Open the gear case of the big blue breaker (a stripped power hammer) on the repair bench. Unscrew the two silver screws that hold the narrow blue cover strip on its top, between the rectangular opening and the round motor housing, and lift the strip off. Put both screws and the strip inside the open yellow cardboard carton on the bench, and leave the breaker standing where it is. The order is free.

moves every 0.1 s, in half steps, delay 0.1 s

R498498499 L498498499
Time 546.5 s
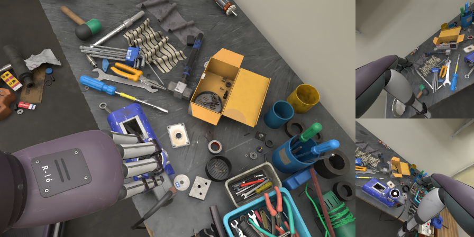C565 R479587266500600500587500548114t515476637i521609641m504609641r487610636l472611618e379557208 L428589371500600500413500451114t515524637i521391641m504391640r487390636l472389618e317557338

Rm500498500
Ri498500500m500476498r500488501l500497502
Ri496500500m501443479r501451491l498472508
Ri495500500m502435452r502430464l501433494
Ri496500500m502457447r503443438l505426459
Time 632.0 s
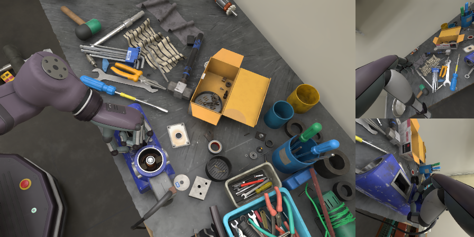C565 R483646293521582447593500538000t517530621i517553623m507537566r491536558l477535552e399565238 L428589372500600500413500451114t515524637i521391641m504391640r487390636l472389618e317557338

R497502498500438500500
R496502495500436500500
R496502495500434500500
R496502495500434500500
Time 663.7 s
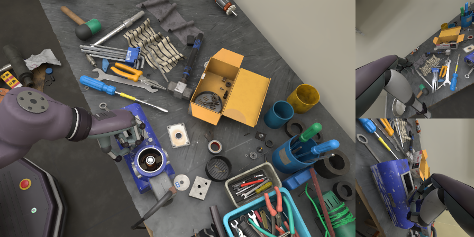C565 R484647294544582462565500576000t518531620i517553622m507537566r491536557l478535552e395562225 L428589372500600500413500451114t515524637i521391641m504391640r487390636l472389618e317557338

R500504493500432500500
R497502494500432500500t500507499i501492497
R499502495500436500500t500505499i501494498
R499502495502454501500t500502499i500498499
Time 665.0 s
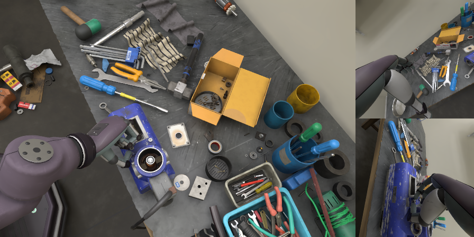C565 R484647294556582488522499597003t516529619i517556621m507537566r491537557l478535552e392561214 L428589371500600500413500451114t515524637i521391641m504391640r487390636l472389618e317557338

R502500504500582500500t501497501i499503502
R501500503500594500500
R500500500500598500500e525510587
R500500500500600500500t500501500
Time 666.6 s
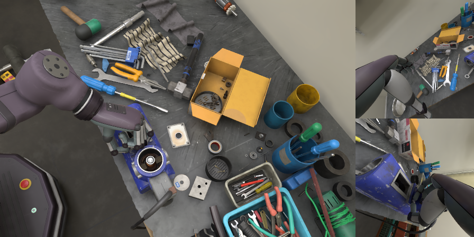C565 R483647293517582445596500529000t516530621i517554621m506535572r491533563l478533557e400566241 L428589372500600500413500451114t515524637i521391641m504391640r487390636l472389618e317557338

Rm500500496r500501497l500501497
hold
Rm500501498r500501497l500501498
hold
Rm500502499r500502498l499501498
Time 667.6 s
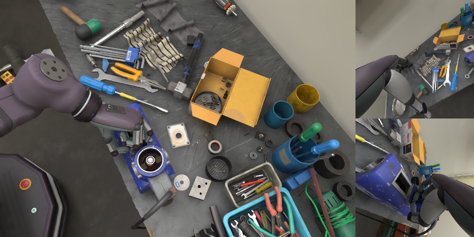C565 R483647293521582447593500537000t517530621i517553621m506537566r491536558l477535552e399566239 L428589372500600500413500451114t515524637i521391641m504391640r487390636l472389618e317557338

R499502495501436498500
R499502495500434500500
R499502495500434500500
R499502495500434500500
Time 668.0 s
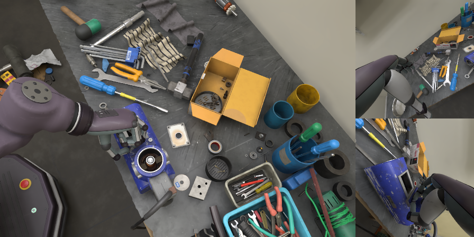C565 R483647294538582457575499566000t518530620i517553621m506537566r491536558l477535552e396562229 L428589372500600500413500451114t515524637i521391641m504391640r487390636l472389618e317557338

R499504495500432500500
R501504494500432500500t499506499m500501499
R500502493500434500500i501495498m501500500r500500501l500500501
R500502493500434500500
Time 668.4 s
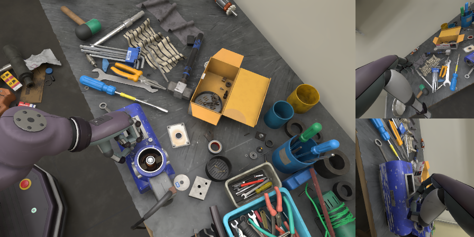C565 R484647294551582474546499589000t517532619i517552621m506538566r491536558l477535552e393561220 L428589372500600500413500451114t515524637i521391641m504391640r487390636l472389618e317557338

R500502493500444500500t500503500i500497499m500500501
Rt500500499i500500499m499500500r500500499l500500499
R500502496500482500500t500497500i500502500
Rt500495502i500504500
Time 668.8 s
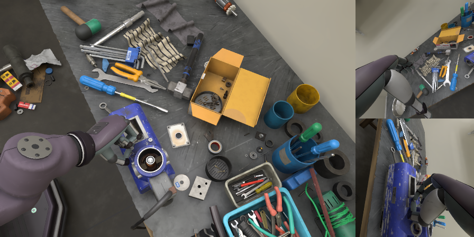C565 R484647295557582489520499598000t517532619i517553620m506537566r491536558l477535552e392561214 L428589372500600500413500451114t515524637i521391641m504391640r487390636l472389618e317557338

Rt500495502
Rt500497501
Rt500497500
hold
R500500500500516500500t500497501
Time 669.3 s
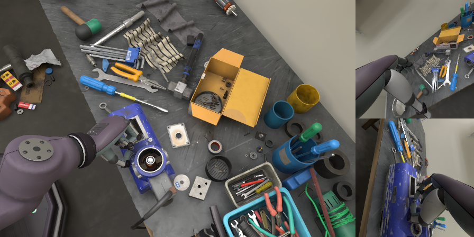C565 R484647295557582489519499598003t517529619i517556620m506537566r491536557l477535552e392561214 L428589372500600500413500451114t515524637i521391641m504391640r487390636l472389618e317557338

R502500501500544500500
R502500501500572500500
R502500501500588500500i499501502
R502500501500596500500
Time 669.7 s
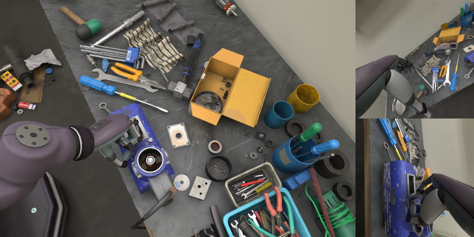C565 R484647294551582474548499588005t516526620i517556620m506537566r491536557l477535552e393561219 L428589372500600500413500451114t515524637i521391641m504391640r487390636l472389618e317557338

R500500500500598500500i499502502
R500500500500600500500t501501500
R500500500498600499500
R498502499497584501500t500503501i500498502m500498514r500496513l501497511
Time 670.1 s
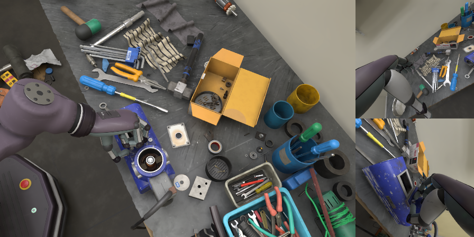C565 R484647293533583454582499557005t517527620i517557621m506537566r491536557l477535552e396562229 L428589372500600500413500451114t515524637i521391641m504391640r487390636l472389618e317557338

R496502500497554501500t500504502
Rt499499501i500497502m500499510
Ri500496501
hold
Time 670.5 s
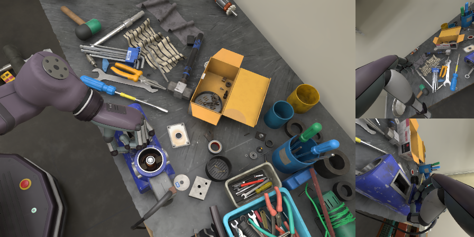C565 R483647293518582446595499530002t517528622i516556623m506534579r491532570l478532562e400566240 L428589372500600500413500451114t515524637i521391641m504391640r487390636l472389618e317557338

Ri501495500
Ri501495500
Ri501495500
Ri500495500
R498506496t500502500i500498499r500500499
Rt501506499i501495497m500501497r500501497l500500498
Rt501509497i502492495m500500496r500500496l500500497
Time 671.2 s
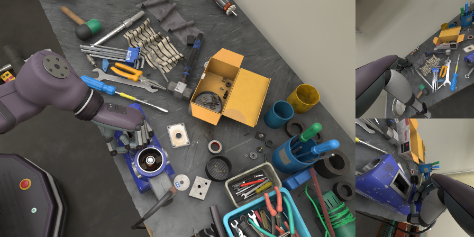C565 R483647293517582446596499529000t516529621i517553622m506535579r491532569l478532562e400566240 L428589372500600500413500451114t515524637i521391641m504391640r487390636l472389618e317557338

Ri502491496m500500496r500500496
Rt501508497m500500496r500501496l500501497
R497504498500490500500i501491496m500500496r500501496l500501497
R497504498500470500500m500500496r500501497l500501497
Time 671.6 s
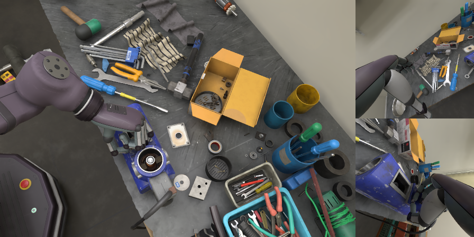C565 R483647293517582446596499530000t517529621i518552622m507535573r491533564l478533558e400566240 L428589372500600500413500451114t515524637i521391641m504391640r487390636l472389618e317557338

R497504498500452500500m500500496r500501497l500501497
R498504496500440500500
R498504496500434500500m500501497r500501497l500501497
R498504496500432500500
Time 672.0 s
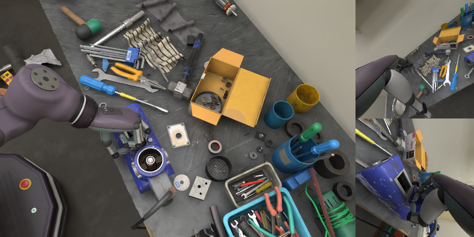C565 R483647293532582453583499555000t518530621i517552622m507535568r491535560l478534554e397563232 L428589372500600500413500451114t515524637i521391641m504391640r487390636l472389618e317557338

R498504496500432500500m500501498r500501497l500501498
R499504495500434500500i502490495m500502498r500502498
R499504495500434500500
R499506495500434500500t497504499i501493496m500501500
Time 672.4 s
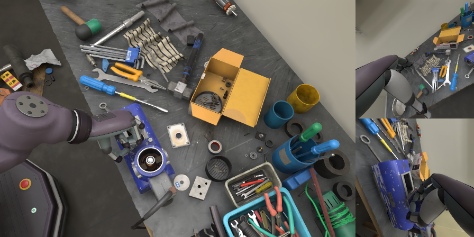C565 R484646294547582467558499581000t519530620i517552623m507538566r491537557l478535552e393561222 L428589372500600500413500451114t515524637i521391641m504391640r487390636l472389618e317557338

R499506495500434500500t497501501i501496498m500499502r500499502l500500501
R494504494500432500500t500501501m500499504r500498504l500499502
R494504494500444500500t500501500i500498500m500500501r500499501l500499501
R496504495500462500500t501501499i500499500m500501498r500501498l500500499
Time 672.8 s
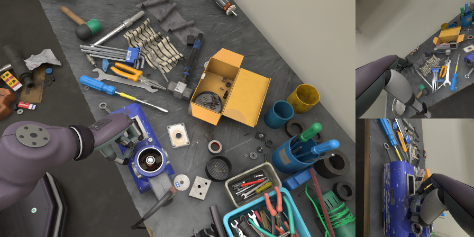C565 R485647295555582483530499595000t517531620i517551622m507537569r491535560l478534554e392560216 L428589372500600500413500451114t515524637i521391641m504391640r487390636l472389618e317557338

Rt500498500i500502500
Rt500495502i500504500
R497504498t499494501i499504500
Rt500495500
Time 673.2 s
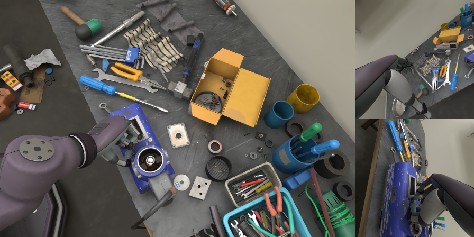C565 R484647295557582490519499598002t516529620i517554621m507538566r491537557l478535553e392561214 L428589371500600500413500451114t515524637i521391641m504391640r487390636l472389618e317557338

Rt501496500i500503501
Rt501497500i499503501
R498502499500516500500
R499502502500544500500i499503502
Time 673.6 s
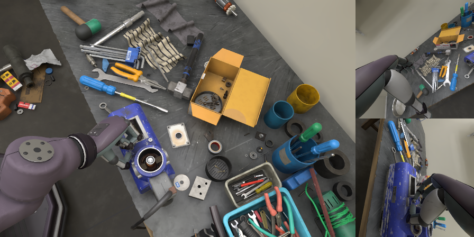C565 R484647294557582489520499598007t517525620i517556620m507538566r491537557l478535553e392561213 L428589371500600500413500451114t515524637i521391641m504391640r487390636l472389618e317557338

R501500503500572500500t500502500
R501500503500590500500i499503503e512504570
R501500503500596500500
R499502502497598501500i499503503
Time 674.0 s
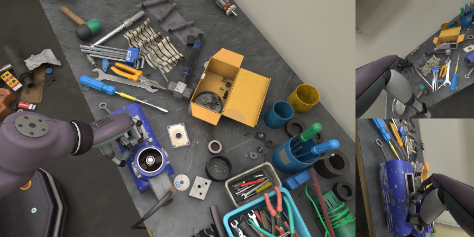C565 R485647294549582471553498585005t517527620i517556621m507538566r491537557l478535553e393561219 L428589372500600500413500451114t515524637i521391641m504391640r487390636l472389618e317557338

R500502500497598501500
R501502498497600501500i499503503
R499502497498584499500t500503502i500498502m500497514r500496513l500497510
R498502496498554499500i500497502
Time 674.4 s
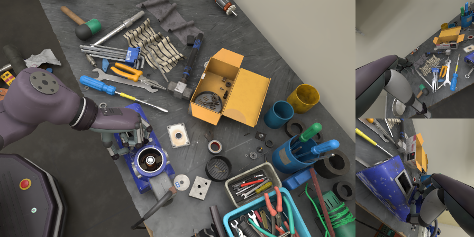C565 R484647293524583449591499540004t517527620i517556622m507536569r491535560l478533555e398565237 L428589372500600500413500451114t515524637i521391641m504391640r487390636l472389618e317557338

Rt499498501i500496501
Ri500496501
R499504495499504502500i501495500
Ri501495500
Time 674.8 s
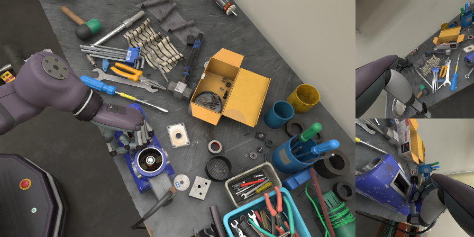C565 R483647293518582446595499530003t516526621i517554623m507534579r491533570l478532562e399566241 L428589372500600500413500451114t515524637i521391641m504391640r487390636l472389618e317557338

Ri500498500
Rt500503499i500497498m500501499r500500499l500500499
Rt501507499i501494497m500500496r500500496l500501497
Rt501509498i502491496
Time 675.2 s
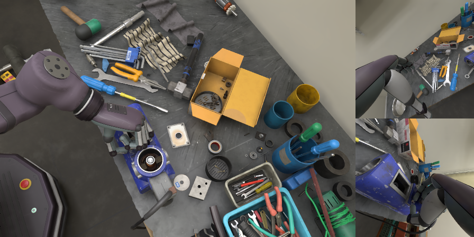C565 R483647293517582446596499529000t516529621i517552622m507535578r491533569l478532561e399566241 L428589372500600500413500451114t515524637i521391641m504391640r487390636l472389618e317557338

Rm500500496r500500496l500501497
R497504498t500506498i501491496m500500496r500501496l500501497
R497504498500488500500i501491496m500500496l500501497
R497504498500470500500m500500496r500501497l500501497
